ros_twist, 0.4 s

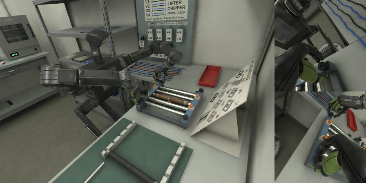R 415 -80 74, -1 0 -100, 4 100 0, 34, tips 15 22 124, 24 71 125, 7 71 125, -10 40 66, -21 39 60. L 416 196 74, -1 0 -100, 100 6 -1, 33, tips 15 -23 125, 24 -71 125, 6 -71 125, -10 -41 66, -22 -39 60. Base. Camera 835 -605 552, -54 66 -52, 81 57 -11

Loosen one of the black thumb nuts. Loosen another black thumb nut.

right_twist: {linear: {x: 0.000, y: 0.001, z: 0.002}, angular: {x: 0.00, y: 0.00, z: 0.00}}
right_gripper: {position: 0.023}
right_thumb: {thumb_x: 0.000, thumb_y: 0.014, thumb_z: 0.000}
right_index: {index_x: 0.000, index_y: -0.018, index_z: 0.000}
right_middle: {middle_x: 0.000, middle_y: -0.015, middle_z: 0.000}
right_ring: {ring_x: 0.000, ring_y: 0.000, ring_z: 0.000}
right_little: {little_x: 0.000, little_y: 0.000, little_z: 0.000}
left_twist: {linear: {x: -0.002, y: -0.002, z: 0.000}, angular: {x: 0.00, y: 0.00, z: 0.00}}
left_gripper: {position: 0.020}
left_thumb: {thumb_x: 0.000, thumb_y: -0.015, thumb_z: 0.000}
left_index: {index_x: 0.000, index_y: 0.015, index_z: 0.000}
left_middle: {middle_x: 0.000, middle_y: 0.020, middle_z: 0.000}
left_ring: {ring_x: 0.000, ring_y: 0.000, ring_z: 0.000}
left_little: {little_x: 0.000, little_y: 0.000, little_z: 0.000}
cmd_vel: {linear: {x: 0.000, y: 0.000}, angular: {z: 0.000}}
